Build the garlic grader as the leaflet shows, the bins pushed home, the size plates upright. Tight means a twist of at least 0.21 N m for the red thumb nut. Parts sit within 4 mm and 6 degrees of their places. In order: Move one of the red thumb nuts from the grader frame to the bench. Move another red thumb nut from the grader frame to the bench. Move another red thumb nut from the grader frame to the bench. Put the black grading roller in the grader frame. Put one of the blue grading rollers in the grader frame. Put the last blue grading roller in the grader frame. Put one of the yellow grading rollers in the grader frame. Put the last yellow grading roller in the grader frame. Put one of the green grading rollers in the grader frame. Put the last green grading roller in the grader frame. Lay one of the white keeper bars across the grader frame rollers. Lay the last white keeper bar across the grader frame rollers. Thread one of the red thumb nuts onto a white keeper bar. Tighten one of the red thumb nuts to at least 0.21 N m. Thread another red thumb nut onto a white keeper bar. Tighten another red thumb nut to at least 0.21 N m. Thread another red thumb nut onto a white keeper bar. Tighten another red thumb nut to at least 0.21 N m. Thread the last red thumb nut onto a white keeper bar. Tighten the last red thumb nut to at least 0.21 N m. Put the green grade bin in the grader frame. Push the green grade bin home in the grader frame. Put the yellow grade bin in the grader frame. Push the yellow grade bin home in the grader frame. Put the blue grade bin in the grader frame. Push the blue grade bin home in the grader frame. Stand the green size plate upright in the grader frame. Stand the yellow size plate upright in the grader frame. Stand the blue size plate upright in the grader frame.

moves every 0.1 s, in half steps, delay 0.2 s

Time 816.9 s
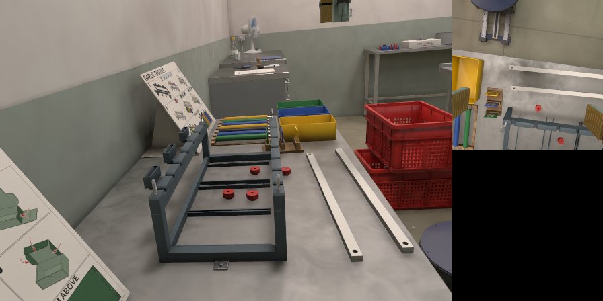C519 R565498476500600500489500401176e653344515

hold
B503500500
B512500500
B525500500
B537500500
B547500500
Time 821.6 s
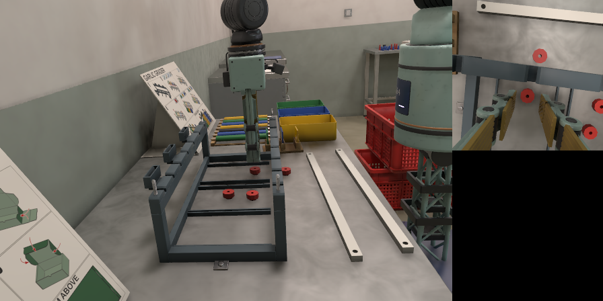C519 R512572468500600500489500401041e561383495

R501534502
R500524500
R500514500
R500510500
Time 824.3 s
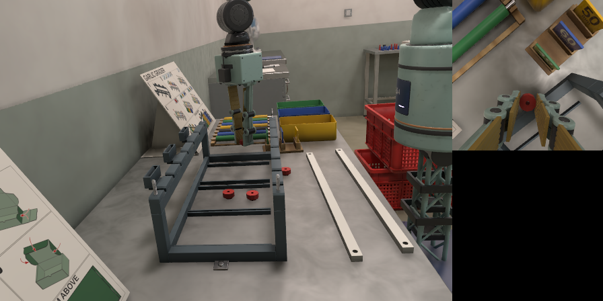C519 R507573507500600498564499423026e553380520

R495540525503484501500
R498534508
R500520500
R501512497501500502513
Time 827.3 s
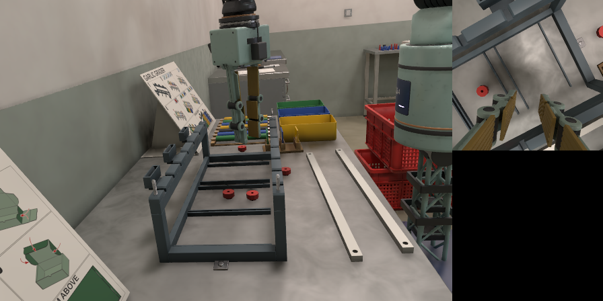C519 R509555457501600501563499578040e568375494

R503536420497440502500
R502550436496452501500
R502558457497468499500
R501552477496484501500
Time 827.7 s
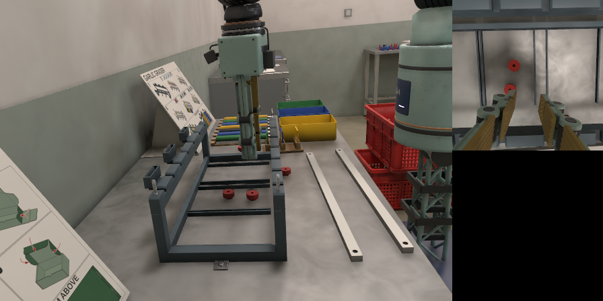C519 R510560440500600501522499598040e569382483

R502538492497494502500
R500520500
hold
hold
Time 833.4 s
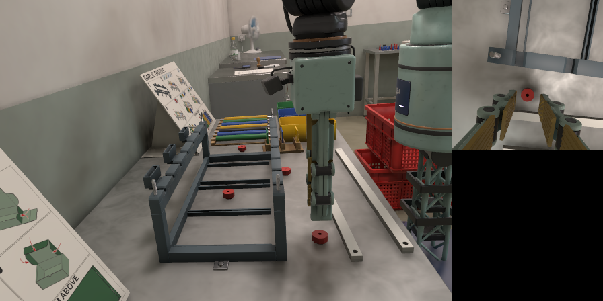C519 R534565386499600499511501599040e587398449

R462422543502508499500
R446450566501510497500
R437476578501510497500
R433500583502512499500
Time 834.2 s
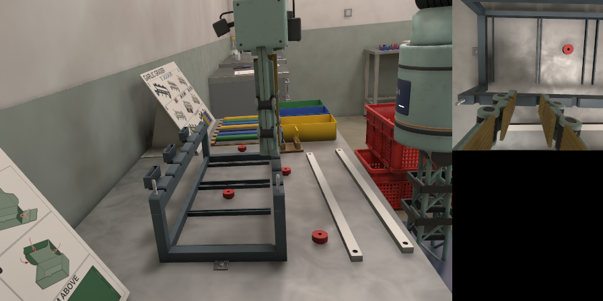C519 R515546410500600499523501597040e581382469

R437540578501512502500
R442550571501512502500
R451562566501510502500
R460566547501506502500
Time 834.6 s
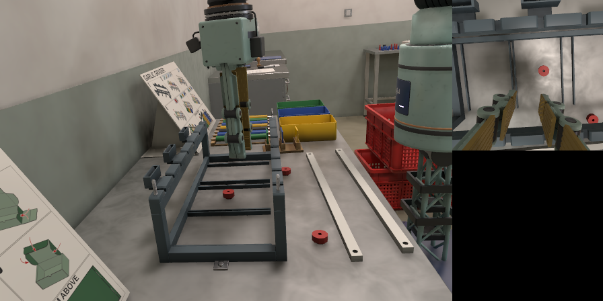C519 R502553427501600499531501595040e570386477

R474566533502504503500
R489554515
R497540507
R498518501
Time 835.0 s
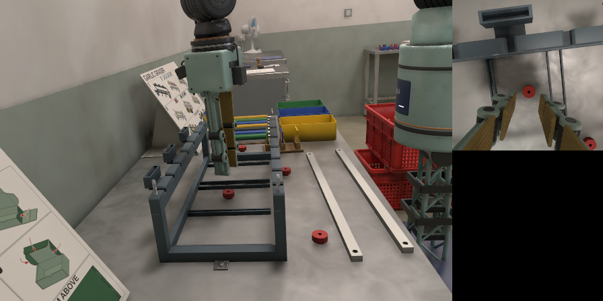C519 R494567436501600500536500593040e561394481

hold
R502500499
hold
hold
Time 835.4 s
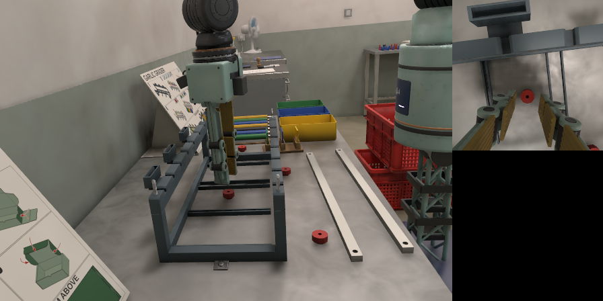C519 R494570436500600500536500593040e559398480

hold
R500514500
R500530500
R500540500
R500540500
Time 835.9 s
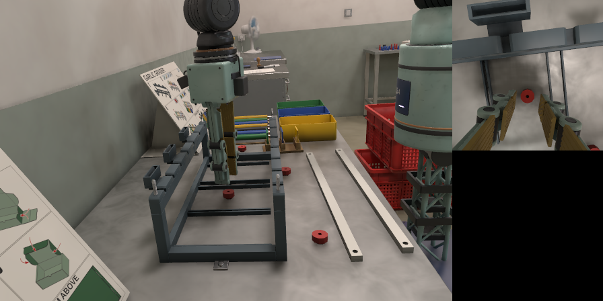C519 R494571436500600500536500593040e559398480

R499532498
R500526500
R502516499
R500508500
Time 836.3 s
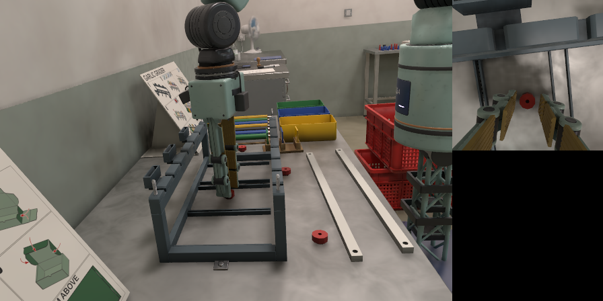C519 R494579436500600500536500593040e557404478

hold
hold
R500500500500502500460
hold
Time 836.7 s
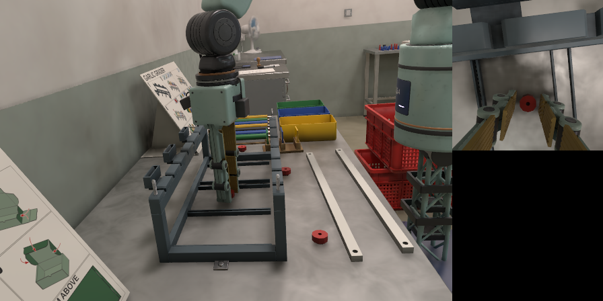C519 R494582436500600500536500593040e556405477

hold
hold
hold
hold
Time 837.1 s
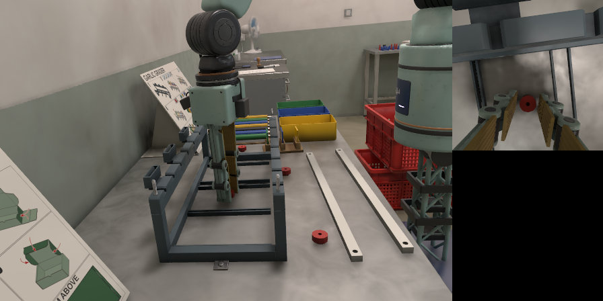C519 R494582436500600500536500593031e556405477

hold
hold
R500478500
R500452500
R501420502
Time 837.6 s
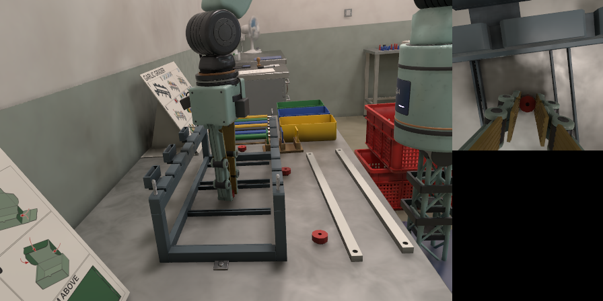C519 R494582436500600500536500593025e556405477

R500404500
R500392500
R500390500501500497500
R502392499501502497500
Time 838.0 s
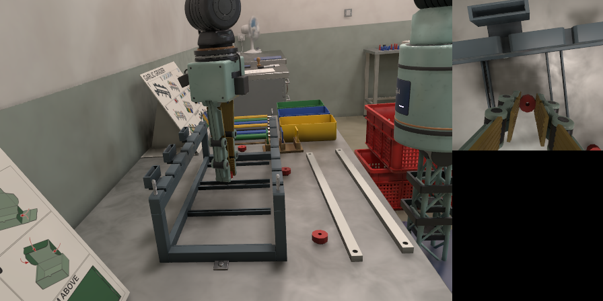C519 R494567436499600500536501593025e561395481

R507396495501508497500
R519416485501528497500
R529446472502550499500
R537480465502562499500
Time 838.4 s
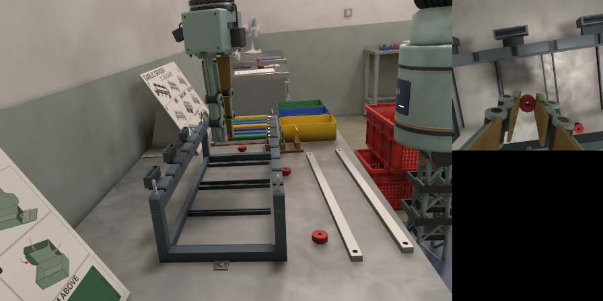C519 R495544436499600499539501592025e568381486

R541502464502566499500
R539514465501566497500
R540514467499566498500
R540512467499566498500
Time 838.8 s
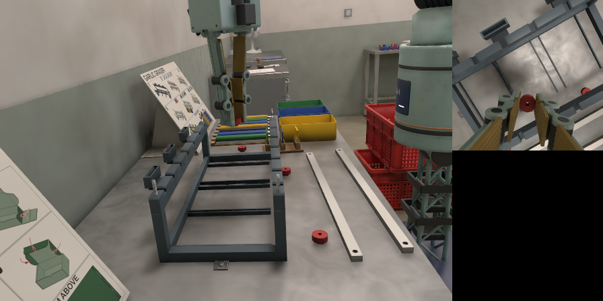C519 R502537429499600500573501568025e575376483

R540510467499566498500
R539512465499566498500
R541512464499566498500
R541512464500566500500
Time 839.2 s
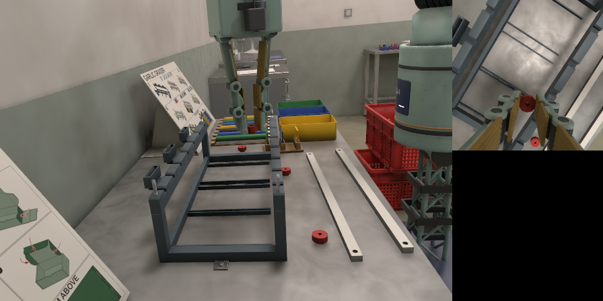C519 R511540422500600500597500526025e578376478

R540512467500566500500
R540512467499566498500
R540512467499566498500
R539512465499566498500
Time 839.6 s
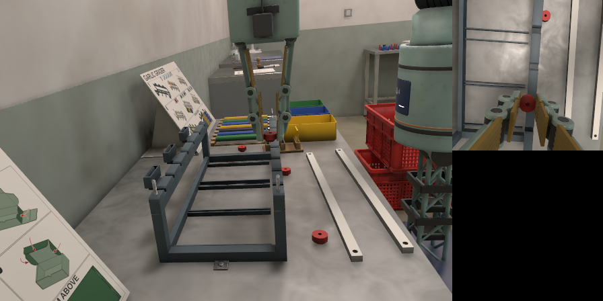C519 R519543415500600500597500477025e583377473

R539512465500566500500
R539514465500566500500
R540520467499564498500
R536548471499556498500
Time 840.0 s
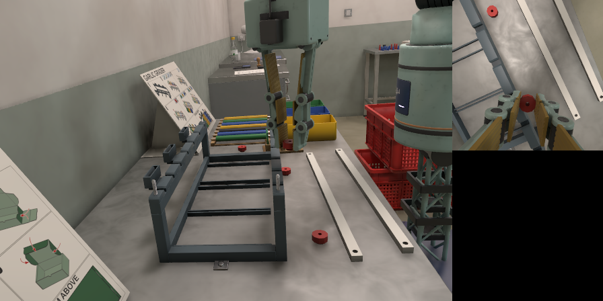C519 R528545408500600500574500433025e587378467

R528576478499546498500
R515600487497528499500
R505604494498512501500
R500596500
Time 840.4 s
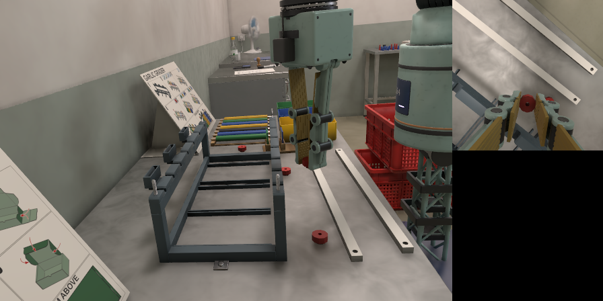C519 R535555402501600501541501409025e588383460

R500582500
R499560503
R500540500
R500522500
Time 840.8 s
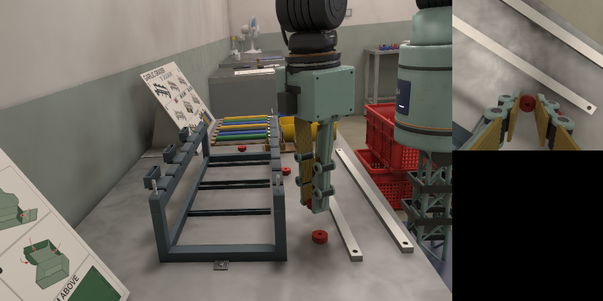C519 R536576401501600501536501407025e583397453

R500510500498500501515
hold
hold
hold
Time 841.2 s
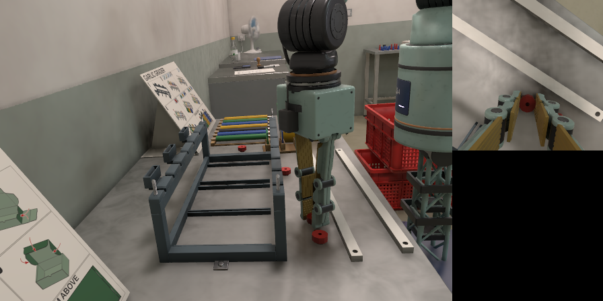C519 R536581401500600500536500407025e581401452

hold
hold
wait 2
R500476500
R500448500
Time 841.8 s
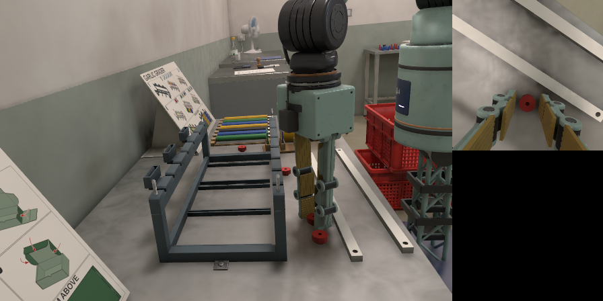C519 R536581401500600500536500407040e581401452

R500414500
R499400503
R498390508
R498392521
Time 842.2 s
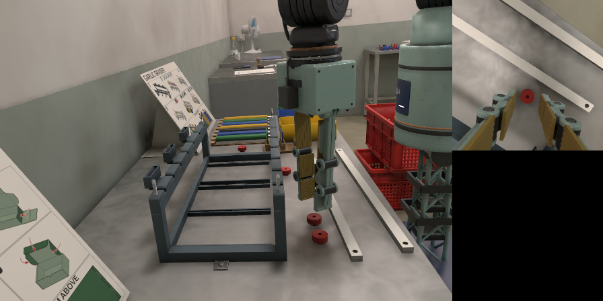C519 R536569401499600499536499407040e584393455

R491412550503504498500
R485436581503508498500
R481458603501510497500
R481470610501510497500
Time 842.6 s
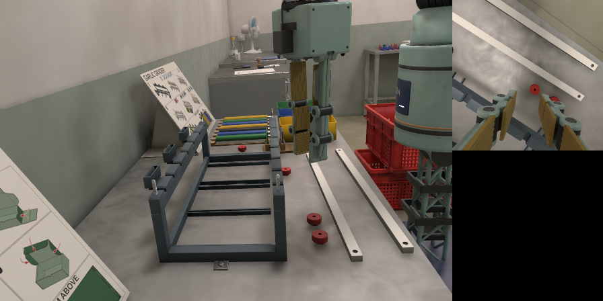C519 R535548408499600499534500406040e590378465

R481480613503510498500
R481488613504508499497
R480494616504508499500
R480496616503510498500
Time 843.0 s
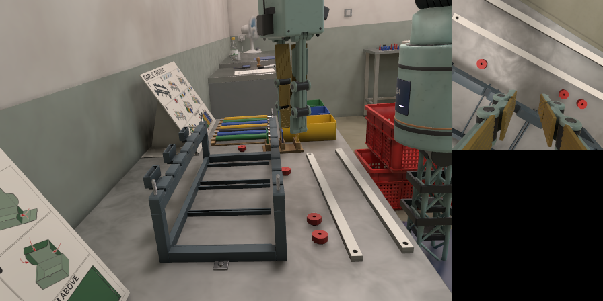C519 R531542431500600499527499404040e588367480

R480498616503510498500
R480500616504510499500
R482504615504510499500
R481506613503510501500
